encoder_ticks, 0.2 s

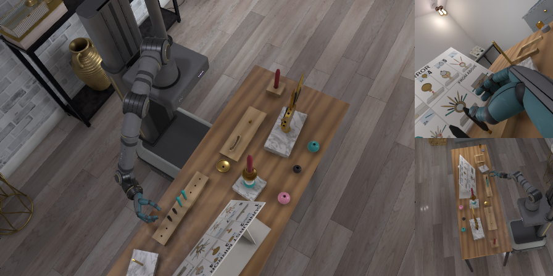R joints 67 82 -13 64 -47 -76 123, 385 -504 840, 96 27 0, 27 -96 0, 19, tips 13 23 104, 20 55 106, 5 55 105. Torso joints 537. Base. Camera 851 -629 2103, -33 34 -88, 83 55 -10
2811,2983,1898,2779,1508,1181,3449,19,13,23,104,20,55,106,5,55,105,537,0,0,2048

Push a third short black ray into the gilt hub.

2809,2982,1899,2782,1509,1183,3447,19,13,23,104,19,55,106,6,55,105,537,0,0,2048
